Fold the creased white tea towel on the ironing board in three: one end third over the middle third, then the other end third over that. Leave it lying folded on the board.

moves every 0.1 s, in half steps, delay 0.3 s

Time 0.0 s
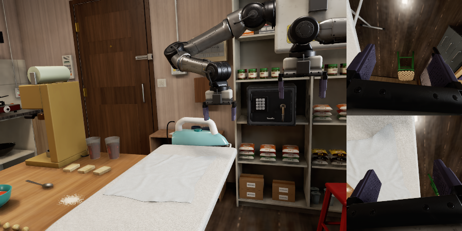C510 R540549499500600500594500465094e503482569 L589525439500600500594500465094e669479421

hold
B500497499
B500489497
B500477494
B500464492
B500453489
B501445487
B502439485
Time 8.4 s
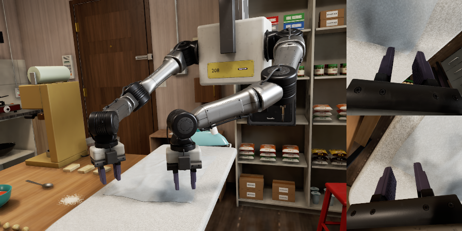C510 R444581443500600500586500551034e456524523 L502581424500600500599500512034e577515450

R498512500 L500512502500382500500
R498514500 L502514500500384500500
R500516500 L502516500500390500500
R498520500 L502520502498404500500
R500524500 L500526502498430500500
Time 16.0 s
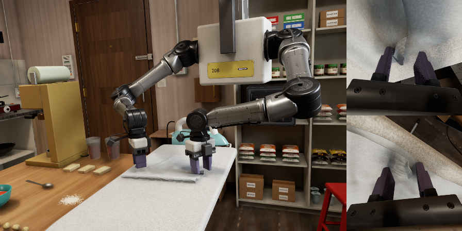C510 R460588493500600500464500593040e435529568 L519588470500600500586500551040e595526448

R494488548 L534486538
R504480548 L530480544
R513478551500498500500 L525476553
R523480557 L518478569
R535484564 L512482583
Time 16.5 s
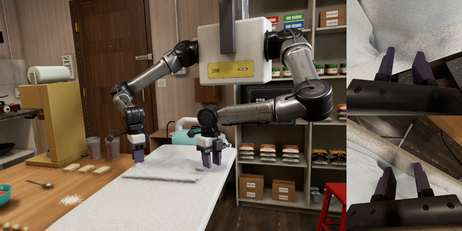C510 R457586505500600500464500593034e431525580 L529586479500600500586500551034e603528448

R543486564 L505486588
R547488563 L501488588
R545490554 L496490580
R542494544 L495494566
R529496530 L496496544
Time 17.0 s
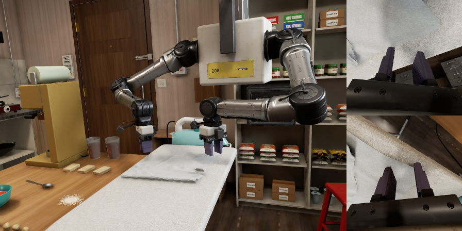C510 R465582520500600500464500593034e429520591 L533582498500600500586500551034e600531450

R513498513 L499498520
hold
hold
hold
R500500500500500502500
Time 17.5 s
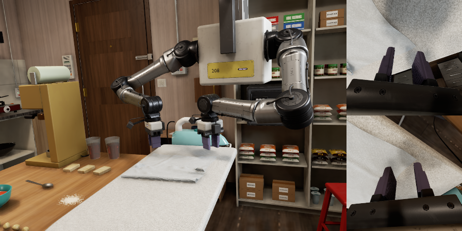C510 R472580529500600500464500593034e429519596 L532580510500600500586500551034e592535455

R500504500 L500504500
R502520500 L500520500500500502500
R502538500 L500540498
R504544500 L500546498500498500500
R504540500 L500540498500498500500
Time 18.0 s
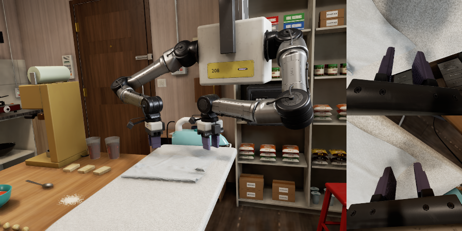C510 R472581529499600500464500593034e430519596 L532580510500600500586500551034e592536455

R500528500 L500526500
R500518500 L500518500
hold
R500502500
hold
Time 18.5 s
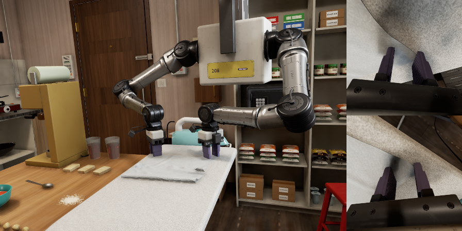C510 R473590529500600500464500593034e432523596 L532590510500600500585500552034e594539457

L500502500
hold
R500502498
R500504498 L498504498
hold
R502504496 L496506498
hold
R502504494500502500490 L496504496500500500490
L496504496
R502502494500500500490 L494504496500500502490
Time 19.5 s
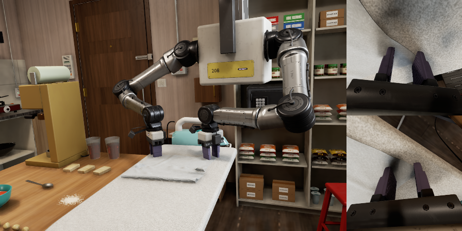C510 R473591529500600500463500593034e432523596 L532591510500600500585500552034e594539458

R502502492 L494504494500500502490
R505504490 L494504496500500500490
R505504490500500500490 L492504494500500500490
R505504490500500500490 L492506496500500500492
R504504492500500500491 L492506494500500500493
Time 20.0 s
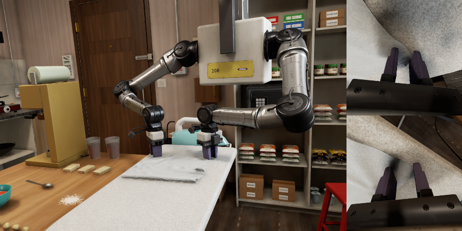C510 R473591527500600500464500593028e432524595 L530591509499600501586500552023e594539457

R504504492500500500493 L494506494
R502504492 L494506494
R502504492500500500495 L494504494
L494504496498500500495
hold
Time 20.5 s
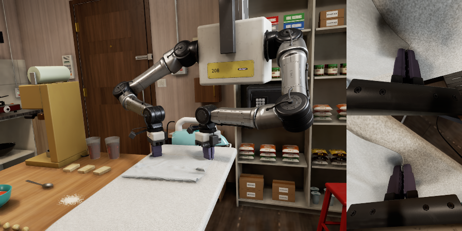C510 R474591525500600500464500593004e432526593 L529591508500600501586500552003e593538457

hold
hold
R499490488498510500500 L497490488500490502500
R495476478498520500500 L493474476500478502500
R490462469500528500500 L490460465500472500500
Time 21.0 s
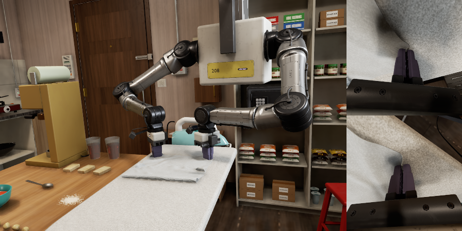C510 R474591524500600500464500593002e433526592 L528591508500600500586500552002e592538457

R488456465500532500500 L488454463500468500500
R486452461500538500500 L486450461500464500500
R486450457500540500500 L486448455500460500500
R484448453500544500500 L485444449500456500500
R483448449500546500500 L483444445500454500500
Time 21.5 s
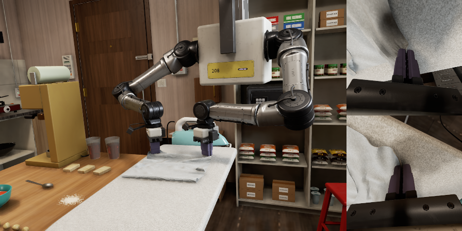C510 R473584519500600500481500598002e432526589 L526584502499600500575501566002e593536455

R481460443500548500500 L481458437500452500500
R477478435500548500500 L480478431500450500500
R478506431500550500500 L478508427500450498500
R478528431500550500500 L478532429500452500500
R477540435500548502500 L478544431500452500500
